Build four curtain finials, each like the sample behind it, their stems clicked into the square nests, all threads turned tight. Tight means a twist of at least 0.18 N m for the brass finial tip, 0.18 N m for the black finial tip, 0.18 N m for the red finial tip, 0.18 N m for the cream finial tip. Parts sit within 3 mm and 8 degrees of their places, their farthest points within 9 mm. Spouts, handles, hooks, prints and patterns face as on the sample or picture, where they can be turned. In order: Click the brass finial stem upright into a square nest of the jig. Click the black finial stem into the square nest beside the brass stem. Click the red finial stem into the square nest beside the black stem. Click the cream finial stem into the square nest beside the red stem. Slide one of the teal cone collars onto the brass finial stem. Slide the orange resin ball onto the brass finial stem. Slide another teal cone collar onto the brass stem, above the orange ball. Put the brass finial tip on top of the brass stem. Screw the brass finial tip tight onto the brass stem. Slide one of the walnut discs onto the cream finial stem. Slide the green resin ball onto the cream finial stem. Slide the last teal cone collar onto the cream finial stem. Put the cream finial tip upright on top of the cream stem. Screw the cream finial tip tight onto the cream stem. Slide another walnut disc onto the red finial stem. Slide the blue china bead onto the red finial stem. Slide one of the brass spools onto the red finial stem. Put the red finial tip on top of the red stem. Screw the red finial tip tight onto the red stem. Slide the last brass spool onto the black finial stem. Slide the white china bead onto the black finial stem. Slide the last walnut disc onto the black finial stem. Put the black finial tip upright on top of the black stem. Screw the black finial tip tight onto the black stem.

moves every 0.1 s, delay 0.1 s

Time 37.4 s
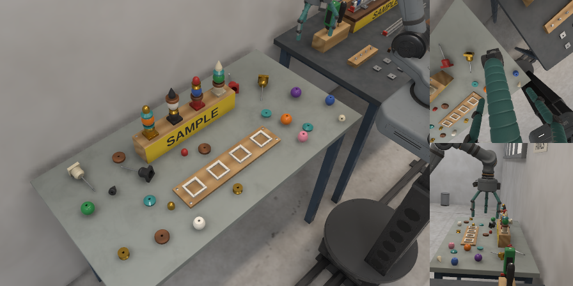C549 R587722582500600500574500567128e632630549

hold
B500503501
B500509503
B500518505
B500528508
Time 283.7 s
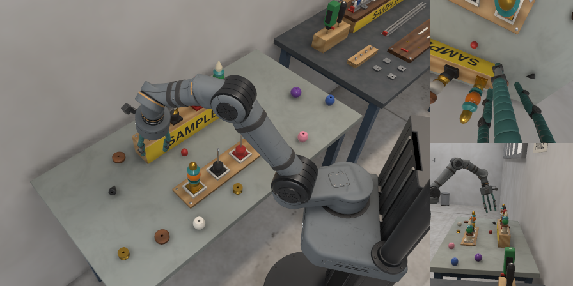C549 R441752468484595527532530410068e504665427

R452515526504487501500
R451516526504487501500
R453516526504487502500
R461517523504488502500
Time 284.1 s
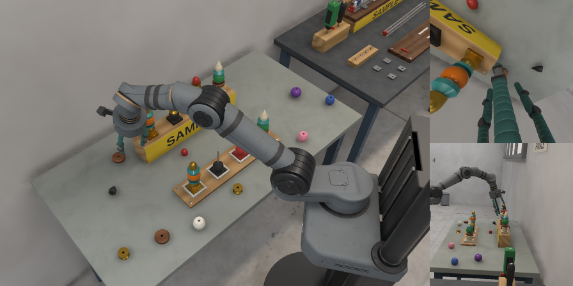C549 R422759476480594528547534419068e493677434

R470517518503490502500
R474518515503491502500
R480524513503491502500
R488531510503490501500
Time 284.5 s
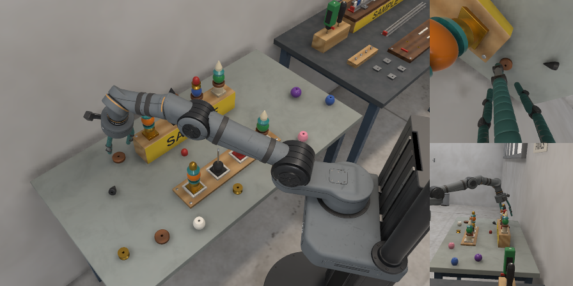C549 R409768483474592529559539429068e484700443

R494523505502493501500
hold
hold
hold
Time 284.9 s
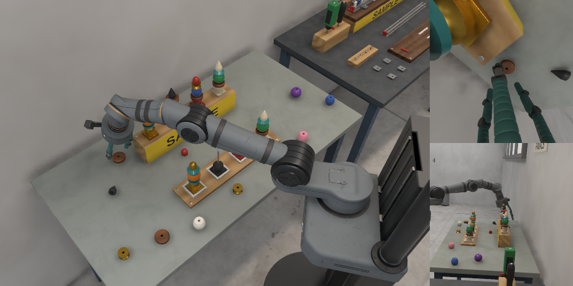C549 R407774484472591529563541434068e483702443

R500501502
hold
hold
R499509502
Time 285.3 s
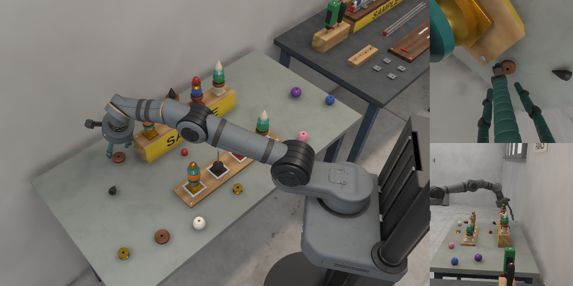C549 R407774484472591529563541434068e484702443

R497519504
R496524505
R496522504
R498516502
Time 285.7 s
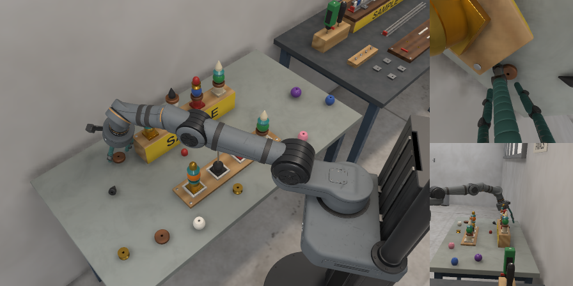C549 R406783486472592529563540434068e482712445

R499509501
hold
hold
hold
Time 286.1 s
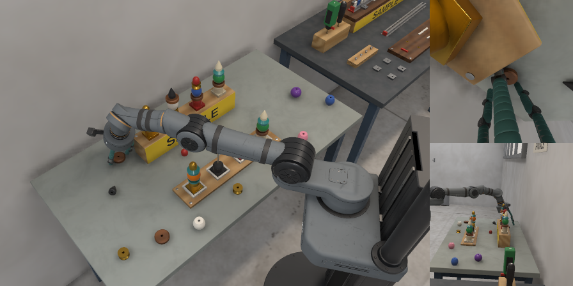C549 R406786486472591529563541434068e482715446

R500500500
R500500500500500500485
R500501500
hold
R500501500
hold
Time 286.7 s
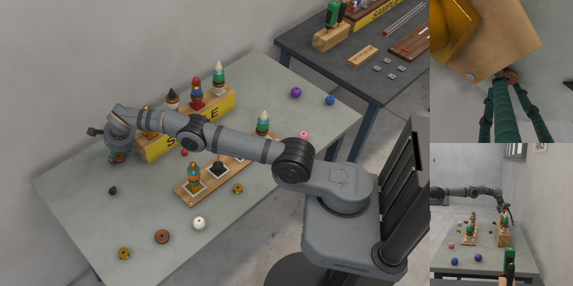C549 R406786486472591529563541434056e482715446

hold
hold
R499500500
R499498499500499500500
R499487495500496500500
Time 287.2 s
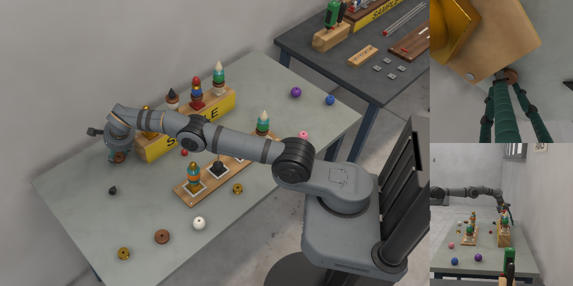C549 R406786486472591529564540434055e482715446

R500474488500491500500
R501468474500488500500
R502469463500486500500e510448484
R505470459500485500500
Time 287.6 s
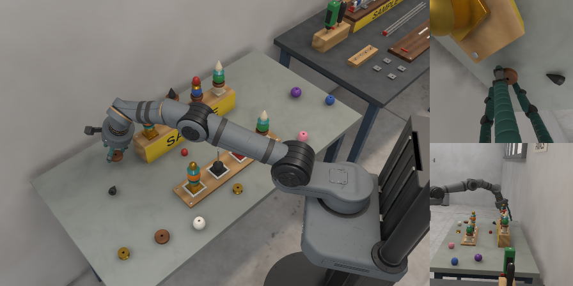C549 R405775478467591525572541444055e484700443

R511472463500484499500
R522475471500483499500
R531478481499482499500
R541484495499483499500
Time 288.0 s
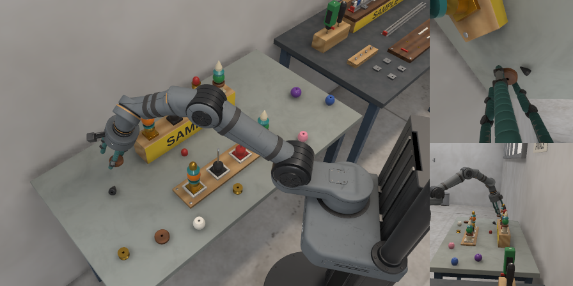C549 R414762463461591515585542467055e495674436

R548489505499484499500
R551492509499485499500
R551493511499485499500
R551493511499485499500
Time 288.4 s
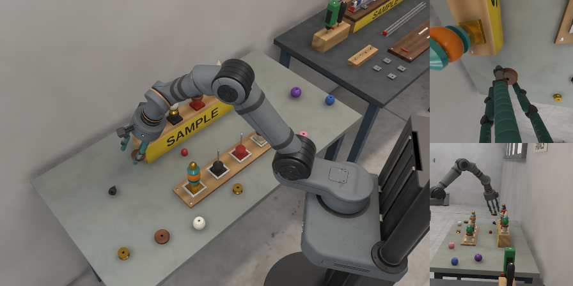C549 R432758465459591507590542485055e508662441

R551493512499485498500
R551493511499485498500
R550493511499485499500
R550493511499485499500
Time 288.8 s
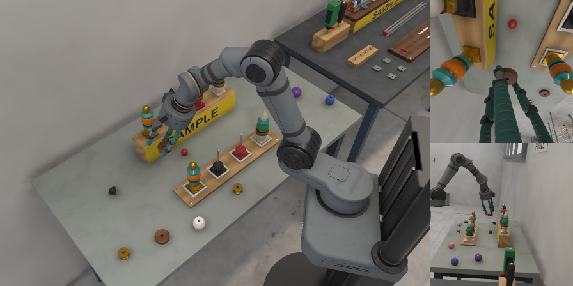C549 R457754471459591498591542508055e530652451

R551493511499485499500
R551493511499485499500
R550493511499485499500
R550492511499484499500
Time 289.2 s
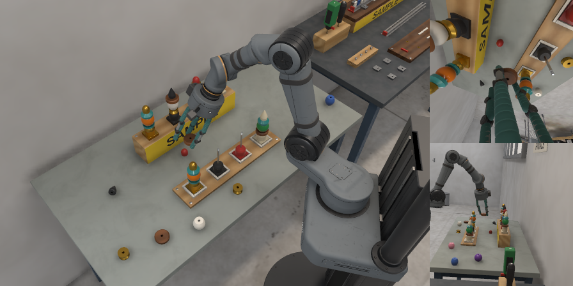C549 R479750475460591489587541528055e547649456

R550493511499484498500e534498514
R551493510499485498500
R551492511499485499500
R550492511499485499500
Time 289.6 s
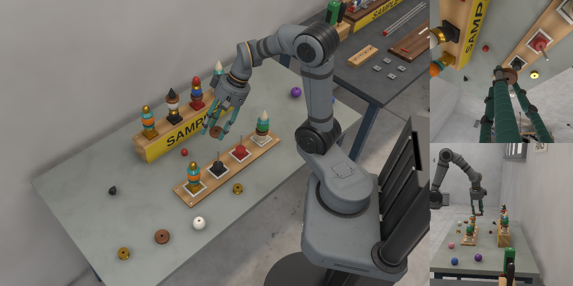C549 R500747480464591480578541547055e562647460

R548495510499485499500
R538504508499486499500
R526513506499488499500
R512511503499493499500
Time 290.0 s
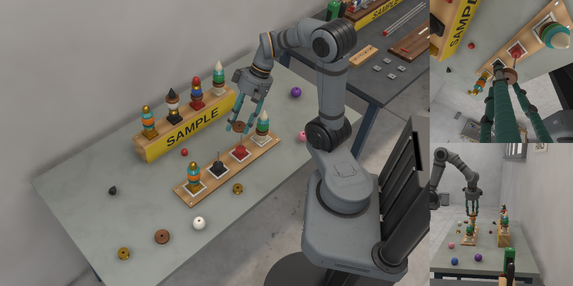C549 R517748483469591473567541562055e569648465

hold
R500500500
R500500500
hold
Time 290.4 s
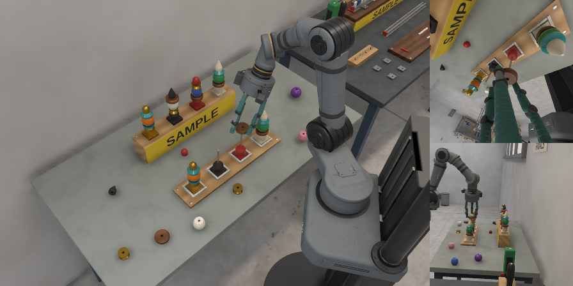C549 R518749484470591472566541563055e569648466

hold
hold
hold
R500503500
R500505500
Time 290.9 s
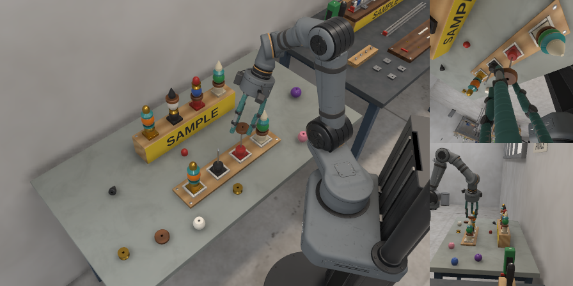C549 R518749484470591472566541563055e569648466

R500506499
R500505500
R500505500
R500506500
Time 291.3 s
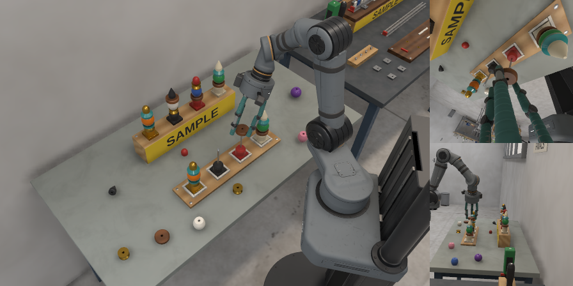C549 R518751484470591472566541563055e568648467

R500506500
R500505500
hold
hold
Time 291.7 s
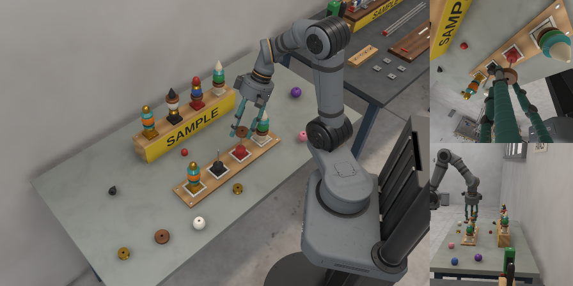C549 R518754483470591472566541563055e567649468

hold
R500507500
R500515500
R500519500
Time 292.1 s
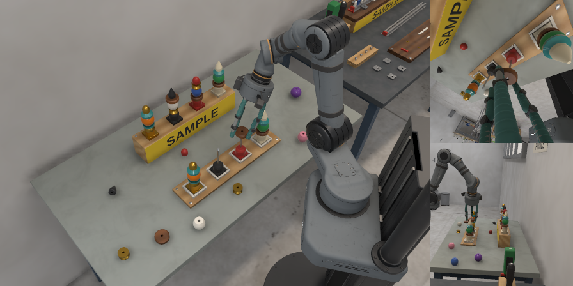C549 R518756483470591472566541563055e566650470

R500518500
R500518500
R500517500
R500518501
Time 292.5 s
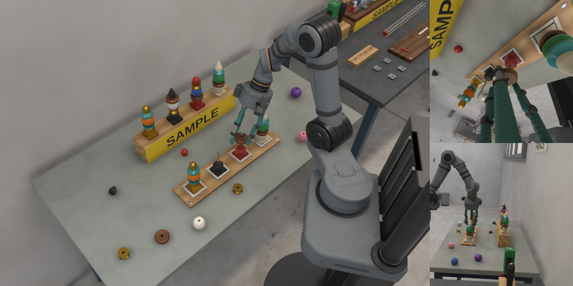C549 R518764483470591472566541563055e562652475

R501517501
R501514500
R500511500
R500506500
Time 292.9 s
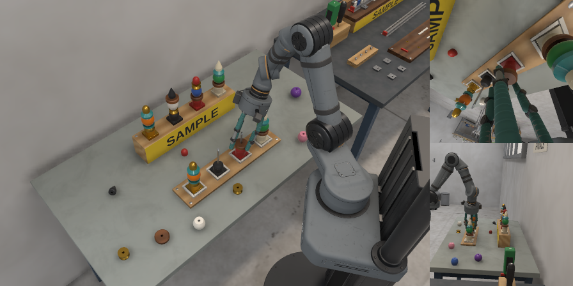C549 R518771483470591472566541563055e559655479

hold
hold
R500500500500500499512
hold
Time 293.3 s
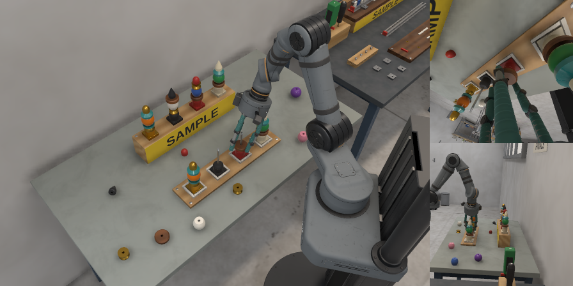C549 R518772484470591472566541563055e558655479

hold
hold
hold
hold
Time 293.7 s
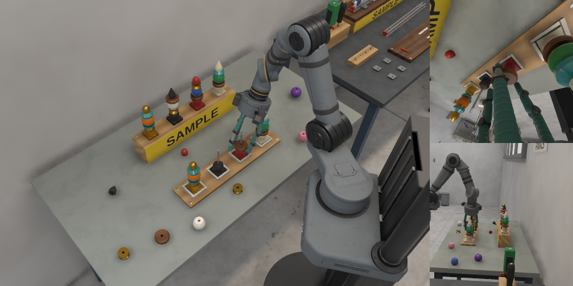C549 R518772484471592472566540563067e558655479

R500491500
R500476500501502499500
R503462503502504497500
R509454507502505496500
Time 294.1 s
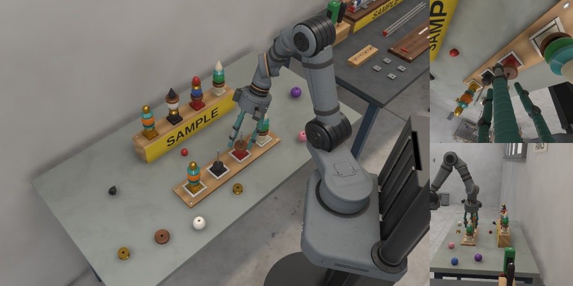C549 R518763484472592474569538562067e563651472

R517455513502506495500
R525461519502507495500
R532469525502507495500
R538479529502506495500
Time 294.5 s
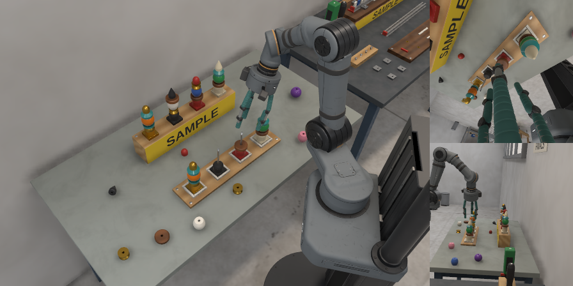C549 R528745492476595481577531556067e573647462

R541488532502506495500
R542494534501505496500
R543499534501505496500
R543502533502505496500
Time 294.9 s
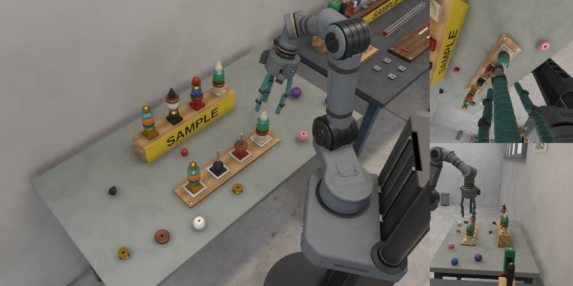C549 R547742506480597485583525550067e580647467

R542505532503505496500
R541508532503505496500
R541512532502505496500
R541515531502505495500
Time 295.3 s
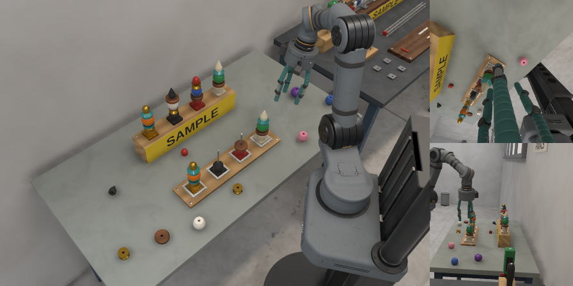C549 R565745520485598489588519544067e586650475

R540518530503505495500
R538521530503506496500
R538524529503506496500
R537526529503505496500
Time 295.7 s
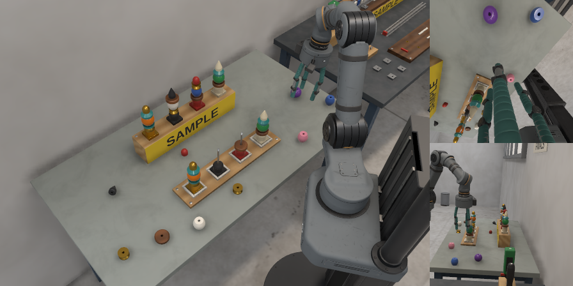C549 R582754533490599493592512537067e591654486

R536528528503505496500
R535528527503505496500
R536528528503505496500
R535528528503505496500
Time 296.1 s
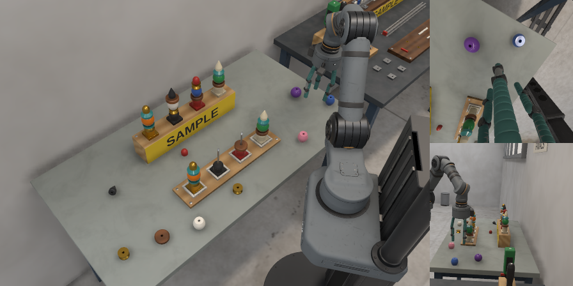C549 R598767545495600496595506530067e597663498

R534527527503505496500
R531524525503504496500
R522517517503503497500
R510507508
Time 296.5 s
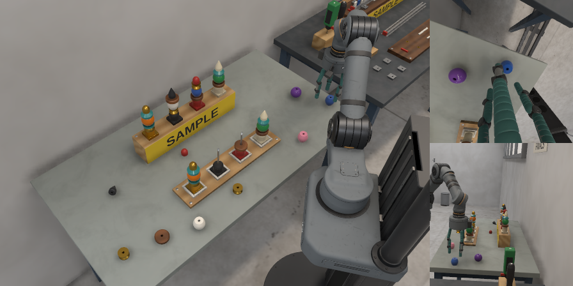C549 R611777555500600499597501524067e603672507

hold
hold
hold
R499501501
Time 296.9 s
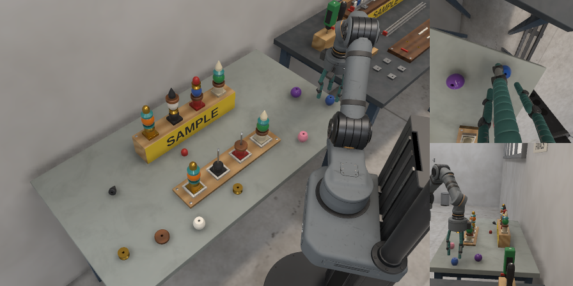C549 R611777556500600500597500524067e603672507

hold
hold
hold
R500510500500500500494
R500520500
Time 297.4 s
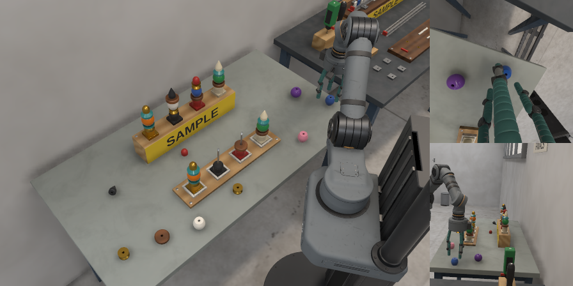C549 R611778556500600500597500524067e603673507

R500524501
R499522501
R500513500
R500504499
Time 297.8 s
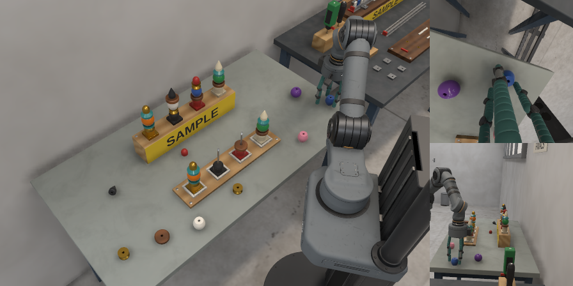C549 R611787556500600500597500524061e603677510

hold
hold
R500501501500500500480
hold
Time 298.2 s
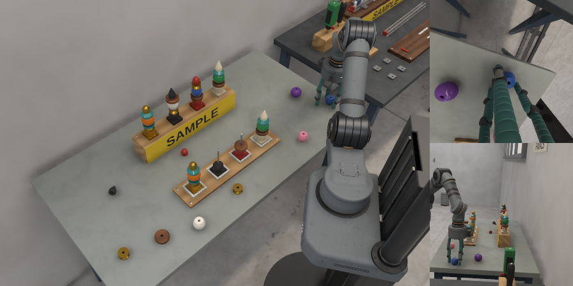C549 R611788556500600500597500524061e604677511

R500501500
hold
hold
hold
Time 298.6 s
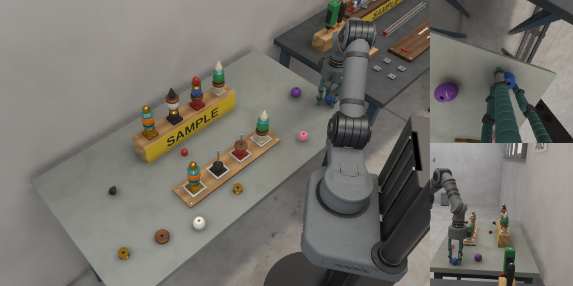C549 R611788556500600500597500524047e604677511

R500499500
R499497499
R496486497500497500506
R490474492500493500500e497481486
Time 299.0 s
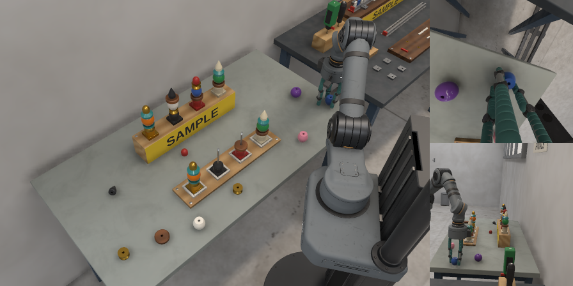C549 R611785556500600500597500526046e603675510

R480469484500491500500
R472469476499490500500
R466470474499490500500
R465470474499490500500
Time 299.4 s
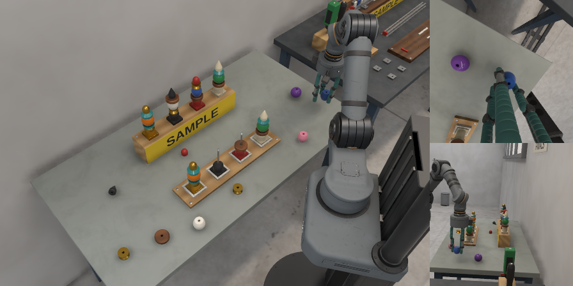C549 R599772547500600501592499540046e597663499

R466470473499489500500
R467470473499489500500
R466471473499489500500
R465471473499489500500
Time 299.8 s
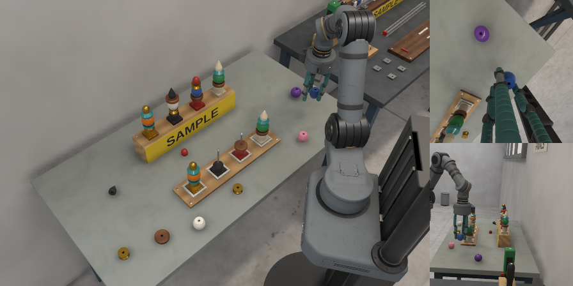C549 R585759535500600501584499554046e589653485

R465473472499489500500
R464475471498490501500
R462478471498489500500
R461481470499489500500
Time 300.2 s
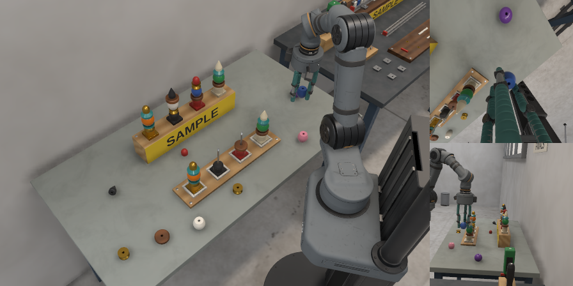C549 R569748523500600500574499567046e583648471

R460484469499489500500
R460486468499489500500
R460489468499489500500
R459492468499489501500
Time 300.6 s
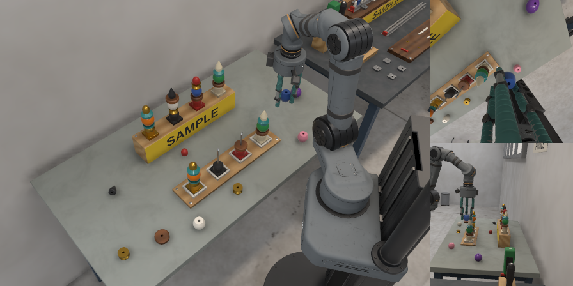C549 R554742510501600500563499577046e579647463

R460496469499489501500
R460498468499489500500
R459498467500490500500
R459499468500490501500
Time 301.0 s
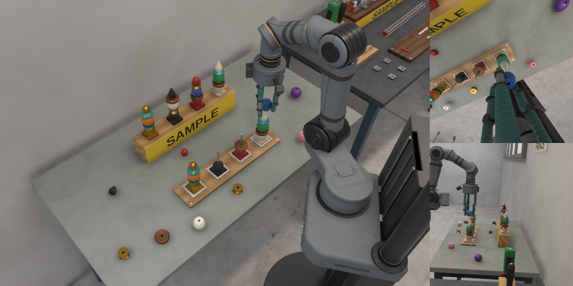C549 R534740494501600500548499588046e572646455

R461506469500488501500
R465514472499488500500e481502501
R477523482499489500500e483502505
R489528492499491501500
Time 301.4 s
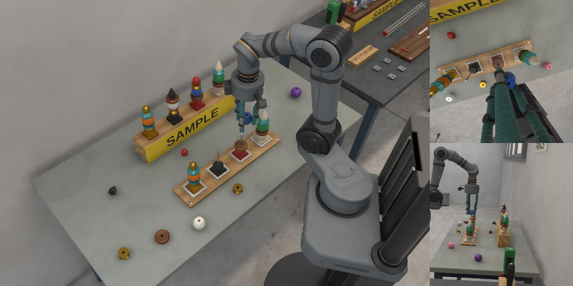C549 R520746483502600500532499595046e563647454

R497519498
R500506500500499501500
hold
R501499500
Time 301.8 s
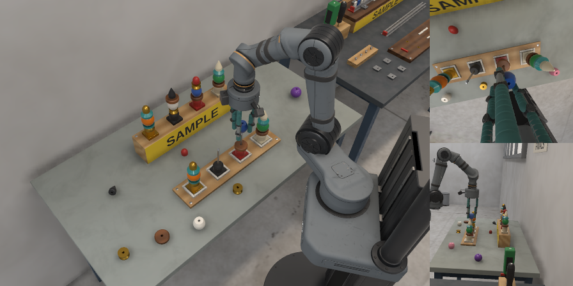C549 R519751482500600500528500596046e561647455

hold
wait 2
R500501500
R500503500
R500505500501500501500
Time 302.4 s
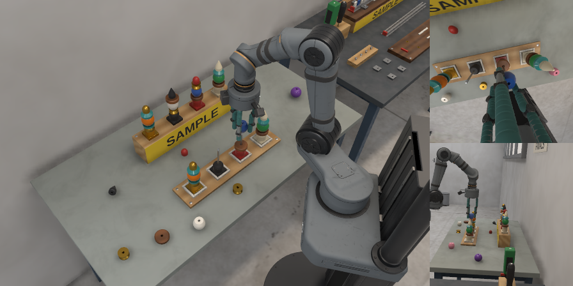C549 R519751482500600500528500596046e561647455

R500505500
R500505500
R500505500
R500506500
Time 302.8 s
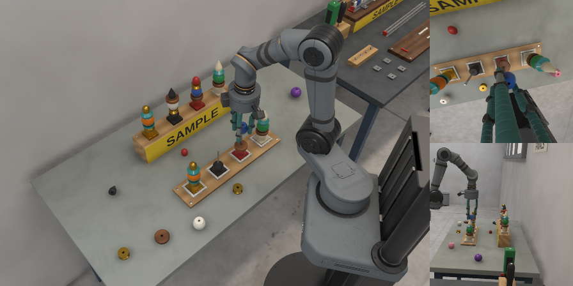C549 R519754482499600501528500596046e560647456

R500505500
hold
hold
R501507500
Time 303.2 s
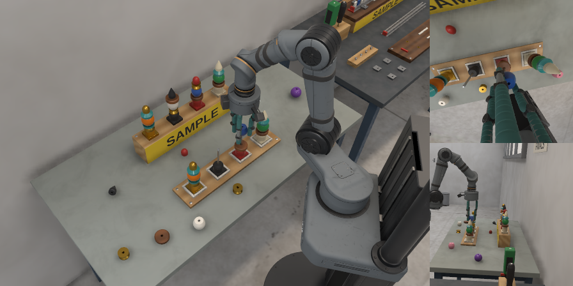C549 R519755482499600500528500596046e560647456

R501515500
R500518501
R500518501
R500518500
